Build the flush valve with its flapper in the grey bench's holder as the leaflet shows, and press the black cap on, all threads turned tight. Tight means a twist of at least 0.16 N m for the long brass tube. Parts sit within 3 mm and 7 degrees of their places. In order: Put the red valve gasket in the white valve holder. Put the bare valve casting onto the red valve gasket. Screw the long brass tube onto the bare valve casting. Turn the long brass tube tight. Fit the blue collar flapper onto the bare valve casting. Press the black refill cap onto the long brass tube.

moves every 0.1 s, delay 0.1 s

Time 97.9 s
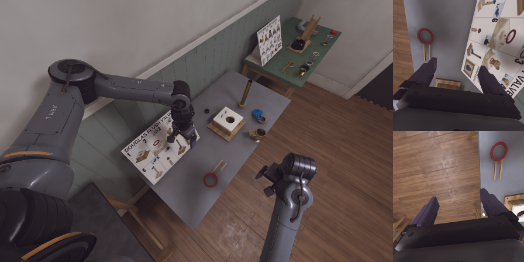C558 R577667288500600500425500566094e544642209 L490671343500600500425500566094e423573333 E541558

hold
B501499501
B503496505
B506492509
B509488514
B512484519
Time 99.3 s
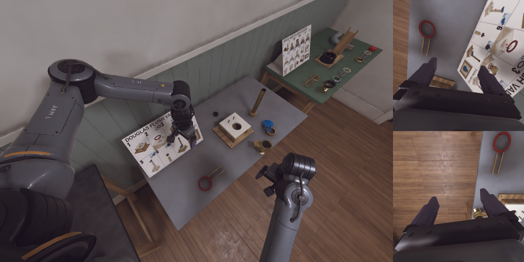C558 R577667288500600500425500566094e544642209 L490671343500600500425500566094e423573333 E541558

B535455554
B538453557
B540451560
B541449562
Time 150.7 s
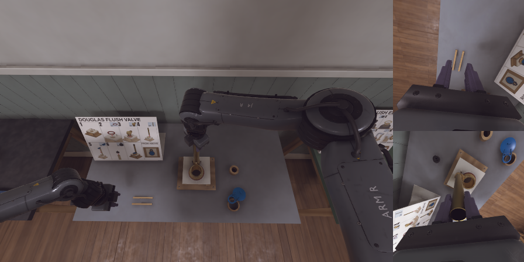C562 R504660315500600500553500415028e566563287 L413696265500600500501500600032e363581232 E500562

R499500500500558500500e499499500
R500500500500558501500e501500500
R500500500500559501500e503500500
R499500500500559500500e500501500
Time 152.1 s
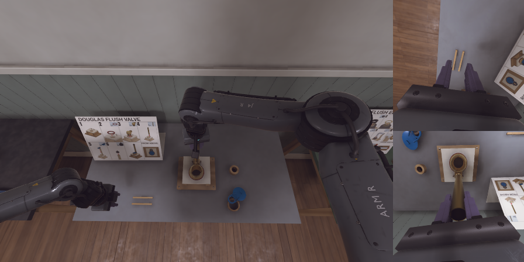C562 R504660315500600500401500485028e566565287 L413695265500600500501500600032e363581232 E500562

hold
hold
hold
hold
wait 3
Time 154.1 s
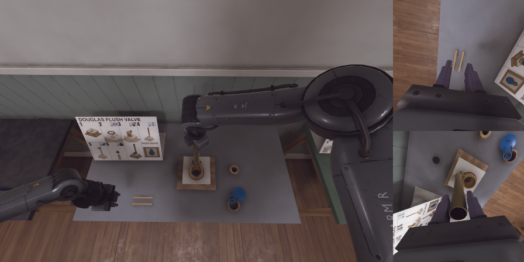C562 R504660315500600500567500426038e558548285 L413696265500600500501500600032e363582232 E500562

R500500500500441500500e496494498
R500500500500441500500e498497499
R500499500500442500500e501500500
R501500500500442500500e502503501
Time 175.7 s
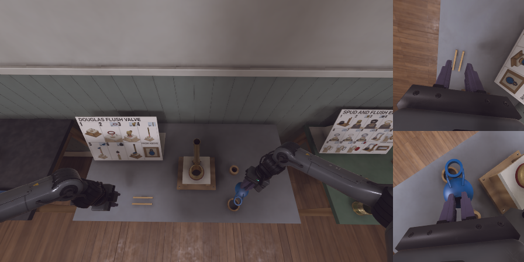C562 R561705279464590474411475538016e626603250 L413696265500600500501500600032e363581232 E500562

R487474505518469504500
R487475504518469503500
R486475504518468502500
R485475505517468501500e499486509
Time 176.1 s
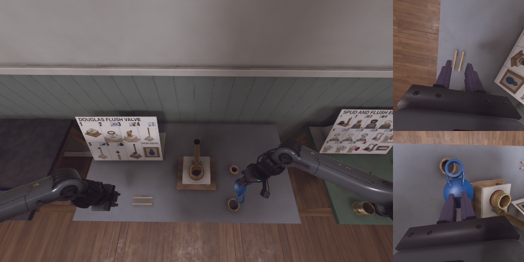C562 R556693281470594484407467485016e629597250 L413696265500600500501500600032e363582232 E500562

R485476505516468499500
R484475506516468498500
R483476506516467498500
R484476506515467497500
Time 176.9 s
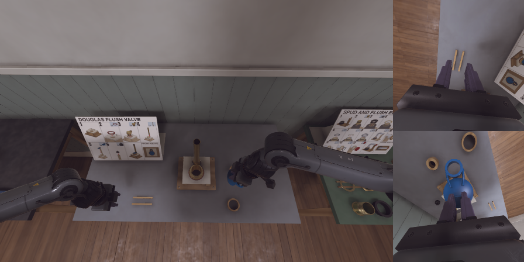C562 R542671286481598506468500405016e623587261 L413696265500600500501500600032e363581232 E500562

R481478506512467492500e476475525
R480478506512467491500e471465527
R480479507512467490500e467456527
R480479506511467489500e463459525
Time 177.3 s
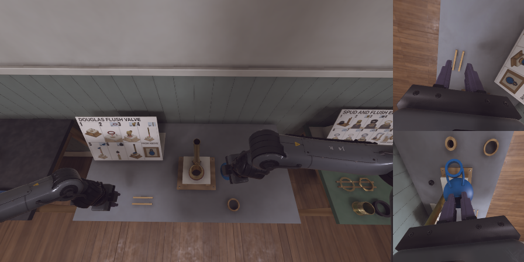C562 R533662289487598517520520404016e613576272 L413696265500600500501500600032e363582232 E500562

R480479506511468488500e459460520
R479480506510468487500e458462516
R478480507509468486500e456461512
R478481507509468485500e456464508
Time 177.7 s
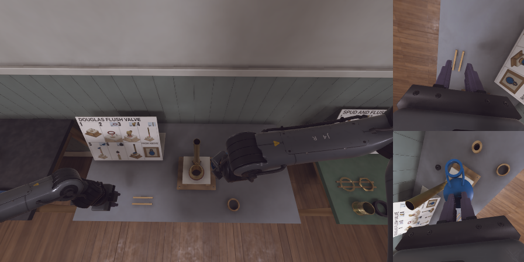C562 R524653292493596529567526430016e596558281 L413696265500600500501500600032e363581232 E500562

R477481507509468485500e452460502
R475482507508469484500e451464499
R472483508507473485500e454476498
R469486508505478487500e457486497
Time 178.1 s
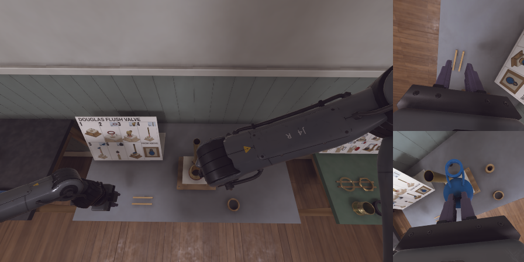C562 R514644295499592539596512474016e575542283 L413696265500600500501500600032e363581232 E500562

R476496505503487492500
R486506503501495497500
R496507501
R499503500
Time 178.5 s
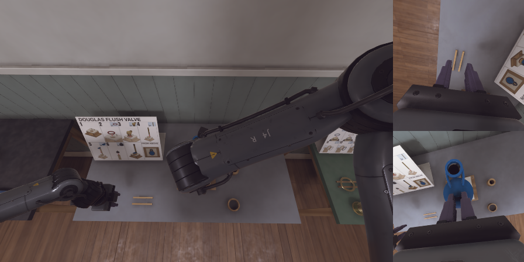C562 R504642298502590544600500496016e561539282 L413695265500600500501500600032e363581232 E500562

hold
hold
R500502501503500500500
R500504502506500500500
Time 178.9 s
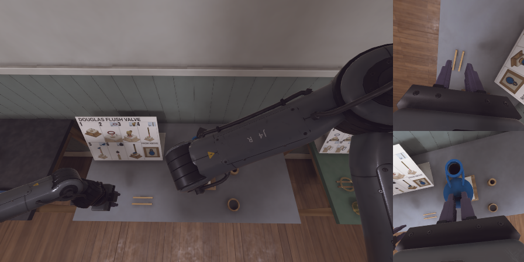C562 R503643298502590544600500496016e561540283 L413695265500600500501500600032e363581232 E500562

R500505501506500500500
R500505500504500500500
R500506500
R500507500501500500500
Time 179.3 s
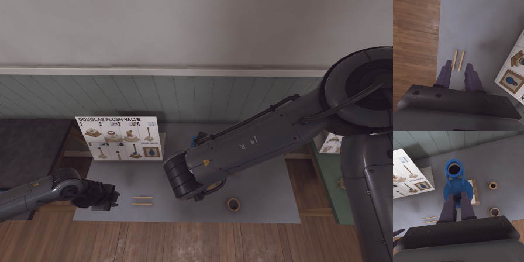C562 R503645298502586550600500496016e557541283 L413695265500600500501500600032e363581232 E500562

R500509500
R500510500
R500506500
hold
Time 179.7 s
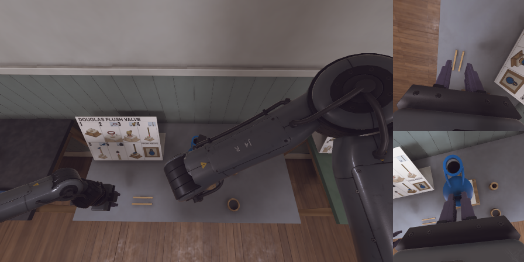C562 R503649298502586551600500496016e555544283 L413695265500600500501500600032e363581232 E500562

hold
R500494500
R500489500
R500486501e502485496
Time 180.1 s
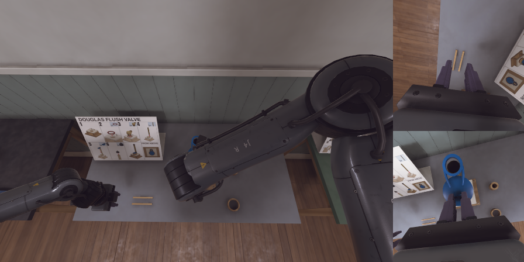C562 R503649298502586551600500496016e556544283 L413695265500600500501500600032e363581232 E500562

R500488500e500484495
R500493500e499489496
hold
hold
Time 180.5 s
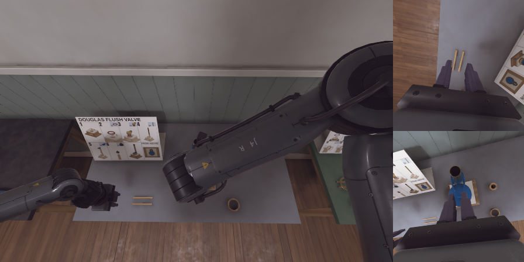C562 R503644298502586551600500496016e556538282 L413696265500600500501500600032e363581232 E500562

hold
R500509498499500500511
R500521495497500500500
R500533492495500500500
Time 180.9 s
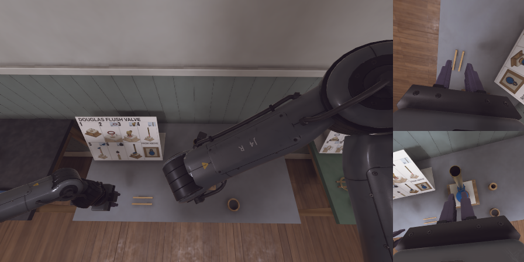C562 R503645298502586550600500496016e555539282 L413695265500600500501500600032e363581232 E500562

R501541492495500500500
R500546494496500500500
R500547497e491533505
R500547499e490533503
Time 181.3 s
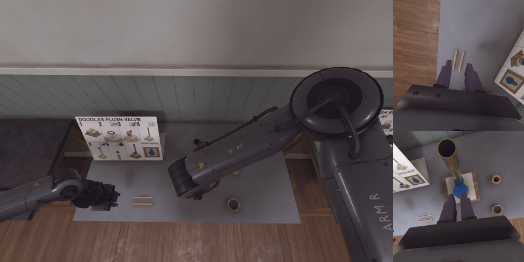C562 R503662295502590544600500496016e553552285 L413695265500600500501500600032e363581232 E500562

R500547501e498542503
R500547501e506549503
R501546500e511551500
R500540502e512544498
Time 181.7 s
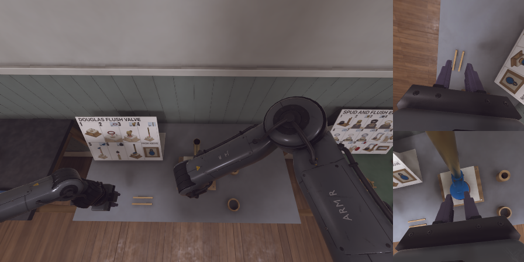C562 R503683295502590544600499496027e552570286 L413696265500600500501500600032e363581232 E500562

R501534505e512537496
R501526506e509527496
R501518505e508518497
R500510503e506511498
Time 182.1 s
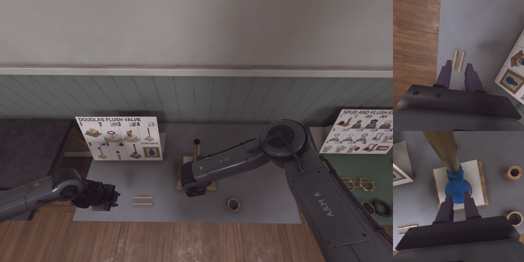C562 R504699297502590544600499496027e556587285 L413696265500600500501500600032e363581232 E500562

R500503501
hold
hold
R500504500
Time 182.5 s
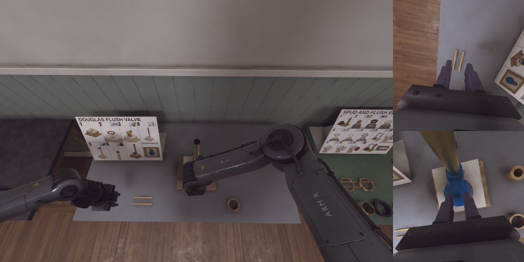C562 R504701297502590544600500496027e557590284 L413696265500600500501500600032e363581232 E500562

R500509500e504510498
R500510500e507513497
R500509500e506511497
R499505500e503506498
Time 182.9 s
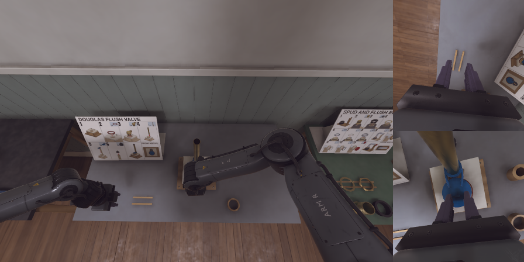C562 R504705297502590544600500496027e559593283 L413696265500600500501500600032e363582232 E500562

hold
hold
R500500500500499500490
hold
hold
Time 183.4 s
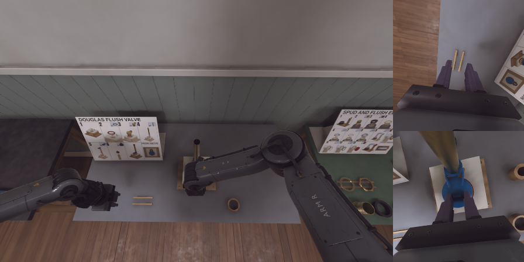C562 R504706297502590544600500497027e559595283 L413696265500600500501500600032e363582232 E500562

hold
hold
hold
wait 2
R500500500500501500508
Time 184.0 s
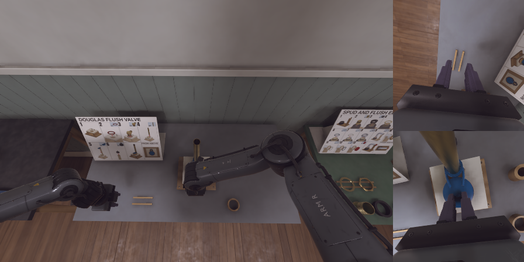C562 R504706297501590544600500497017e559595283 L413696265500600500501500600032e363582232 E500562

hold
hold
hold
hold
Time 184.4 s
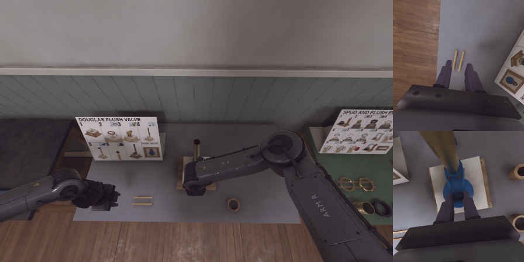C562 R504706297502590544600500496025e559595283 L413696265500600500501500600032e363582232 E500562

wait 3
R500491495
R502482491
R512476493497500500500
R524473496494500500500
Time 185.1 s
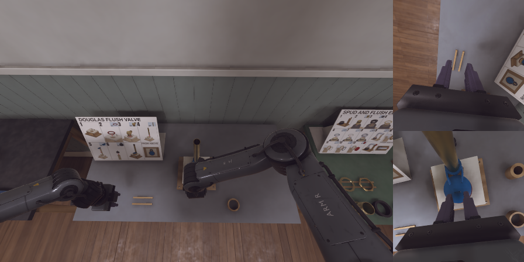C562 R504701295501590543600500496025e560593283 L413696265500600500501500600032e363582232 E500562

R536474500490500501500
R543478503488500501500
R546481505487500500500e552472497
R546484506486500500500e549473493
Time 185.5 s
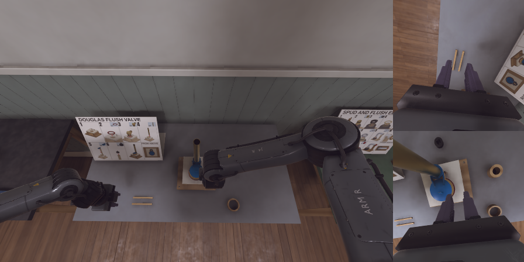C562 R521690295501596530600500496025e578583285 L413696265500600500501500600032e363582232 E500562

R548486507486500500500
R549489508487500500500
R548495508488500501500
R544502507489500501500
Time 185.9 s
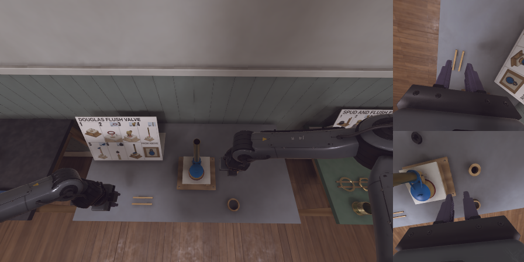C562 R542684298500599510600500496025e599573280 L413696265500600500501500600032e363581232 E500562

R531509506492500500500
R517513504496500500500
R507509501
hold
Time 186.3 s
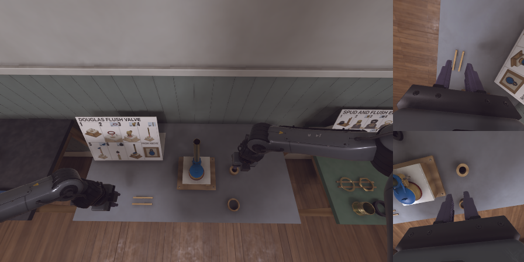C562 R554688300499600500600501496025e608573276 L413696265500600500501500600032e363581232 E500562

hold
hold
B500500499
B503500492
B507499479
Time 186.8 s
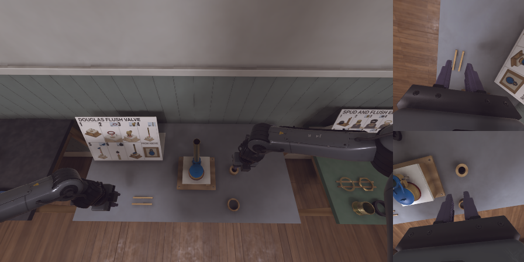C562 R554688300499600500600501496025e608574276 L413696265500600500501500600032e363581232 E500562

B512498463
B517497450
B521496440
B523495433
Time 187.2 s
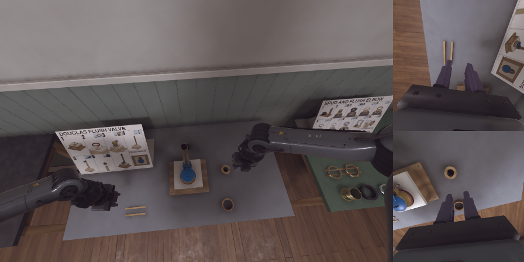C562 R554688300499600500600501496025e606574277 L413696265500600500501500600032e362581228 E500562

B523495430
B523495431
B521496435
B519496443
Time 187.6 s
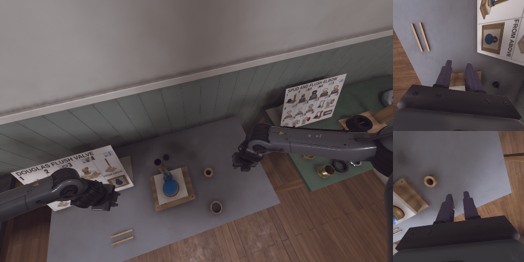C562 R554688300499600501600501496025e606574277 L413696265500600500501500600032e362581227 E500562

B515497454
B511498468
B506499483
hold
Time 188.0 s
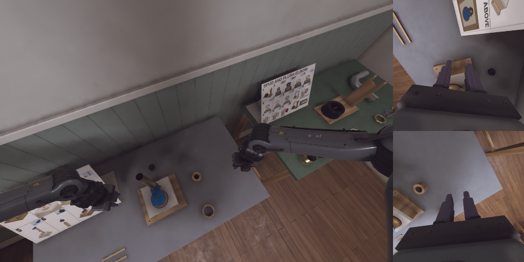C562 R554688300499600501600501496025e607574276 L413696265500600500501500600032e363582231 E500562

hold
hold
hold
hold
L504496507500500500494
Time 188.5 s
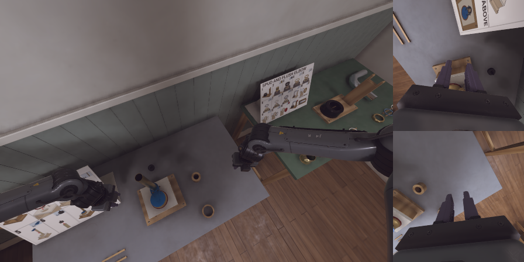C562 R554688300499600500600501496025e608574275 L413696265500600500501500600032e363581232 E500562

L508494517
L514502530
L518512538
L520519542
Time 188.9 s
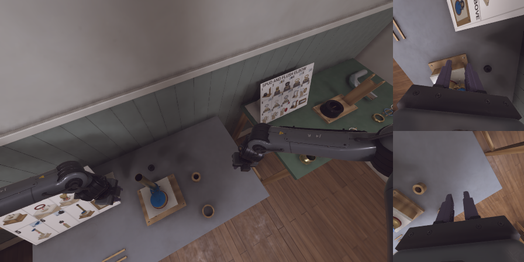C562 R554688300499600500600501496025e608574275 L416695272500600500501500600032e366583238 E500562

L520522541
L520524540500501500500e531516536
L519526540e533516533
L518529539e535519529
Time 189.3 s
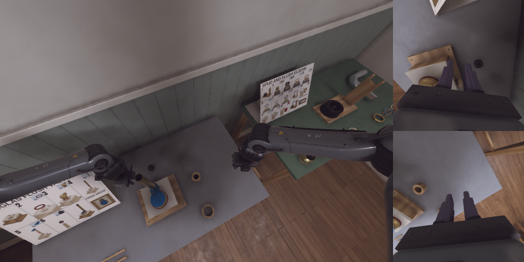C562 R554688300500600500600501496025e608574275 L425704290500600499501501600026e378590255 E500562

L518531536e537521525
L517533534e538521521
L514533530
L509528520
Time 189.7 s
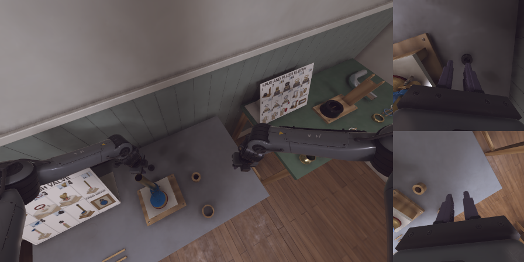C562 R554688300500600500600501496025e608574275 L433718307500600499502501600026e395600266 E500562

L505521510
L501512504
hold
hold
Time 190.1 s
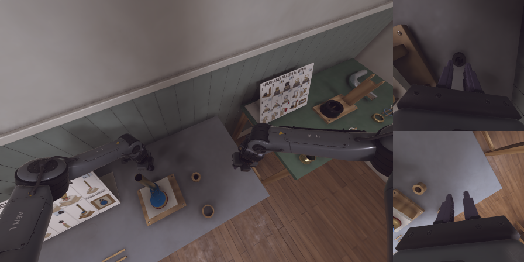C562 R554688300499600500600501496025e608574275 L436728313500600499502501600026e405606269 E500562

hold
hold
hold
L500508500
L500517500
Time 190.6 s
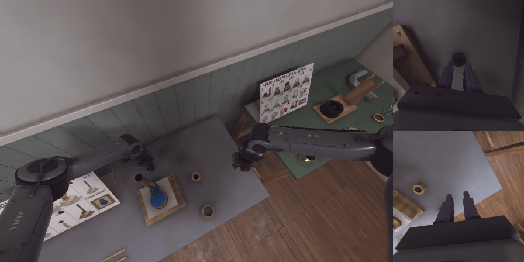C562 R554688300499600500600501496025e608574275 L436728313500600500502500600026e405606269 E500562

L500519500
L500514501
L500508500
hold
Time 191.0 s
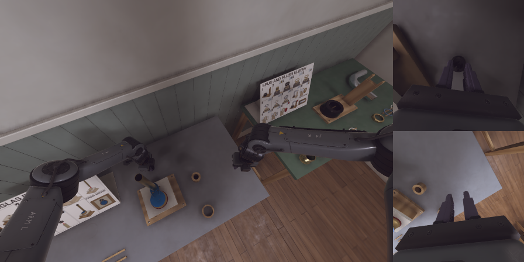C562 R554688300499600500600501496025e608574275 L436735313500600499502501600026e410611269 E500562

hold
hold
L500500500501500500474
hold
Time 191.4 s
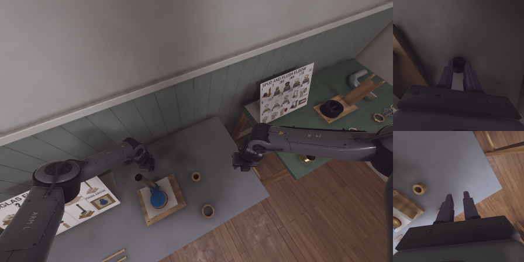C562 R554688300499600500600501496025e608574275 L436735313500600500502500600026e410611269 E500562

hold
L500500500
hold
hold
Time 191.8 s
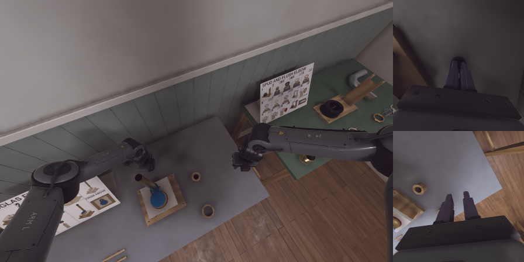C562 R554688300499600500600501496025e608574275 L436735313500600501502499600007e410611269 E500562

hold
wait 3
L500488500
L500475500500502500500
L499461501500507500500
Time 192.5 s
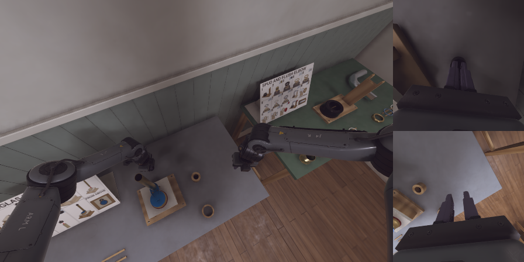C562 R554688300499600500600501496025e608574275 L436732313500600501502499600007e408610269 E500562

L501453499499514500500e476466504
L501448498499523500500e478462505
L501447496499531500500e480461503
L502447494499535500500
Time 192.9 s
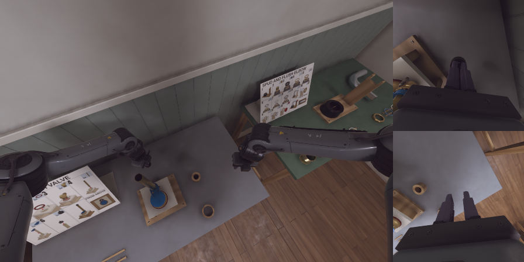C562 R554688300499600500600501496025e608574275 L436711312500600501529499596007e398596270 E500562

L503447494499536500500
L504448492499536500500
L505448490499536500500
L506449488499535500500
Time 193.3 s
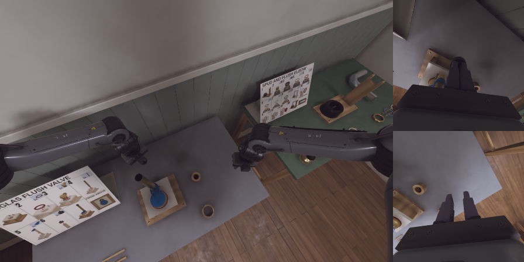C562 R554688300499600500600501496025e608574275 L438687309500600500574500567007e390580269 E500562

L506450486499535500500e491466495
L507450484499536500500
L508451482500536500500
L510453479500536499500
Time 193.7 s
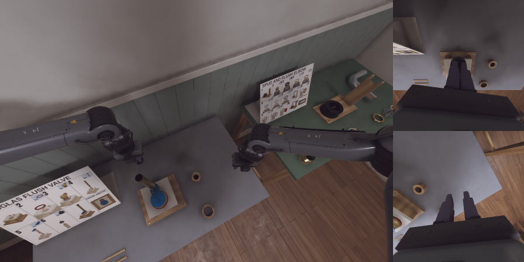C562 R554689300499600500600501496025e608574275 L440666302500600500598500519007e385566267 E500562

L511454476499535500500e496471492
L513456473499535500500e501463493
L514461470499534500500e502467493
L515471469499527500500e502475495
